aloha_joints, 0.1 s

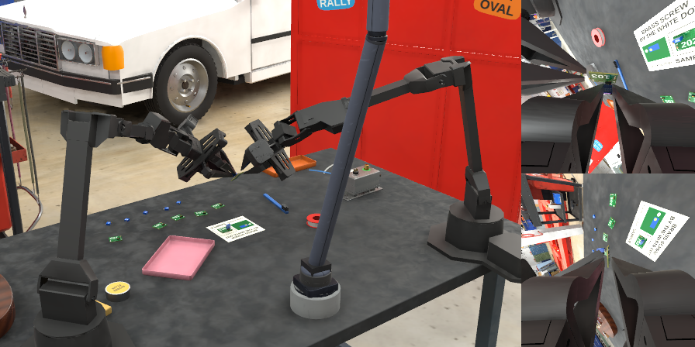R joints 64 12 98 -41 33 -30, 358 -19 167, 60 42 -68, -59 -34 -73, 8. L joints 43 21 91 60 41 -22, 393 4 154, 4 -81 -58, 45 53 -71, 9. Camera -1039 641 783, 83 -42 -38, -45 -89 -1
[0.745, 0.374, 1.583, 1.056, 0.717, -0.377, 0.14, 1.123, 0.218, 1.704, -0.713, 0.581, -0.523, 0.12]

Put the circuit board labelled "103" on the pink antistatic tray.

[0.745, 0.374, 1.586, 1.056, 0.719, -0.396, 0.06, 1.159, 0.103, 1.786, -0.707, 0.627, -0.514, 0.23]
